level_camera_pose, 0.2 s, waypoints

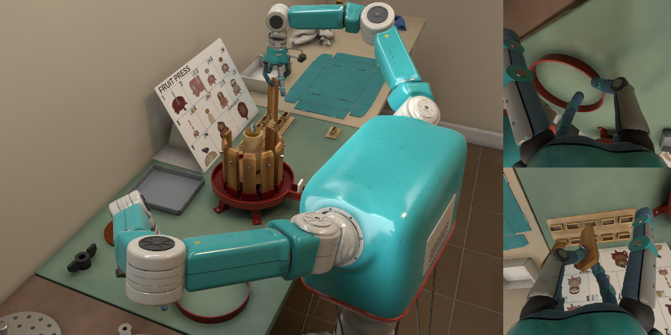R 79 776 1542, -1 100 1, -97 0 -24, 5, tips 0 -9 122, 82 0 119, 0 10 123, -81 0 120. L -181 928 847, 34 94 -1, -94 34 1, 20, tips 0 17 123, 96 0 108, 0 -16 123, -93 0 111. Base. Camera 1760, 0 59 81, 100 0 0
R520694635499600501403500476005t500500500i500500500m500500500r500500500 L455732462534594499406534501020t500500500i500500500m500500500r500500500 B500500500

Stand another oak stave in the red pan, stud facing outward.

R514693621499600500423500436000t500522484i500500499m500468473r497500498 Lr496500497
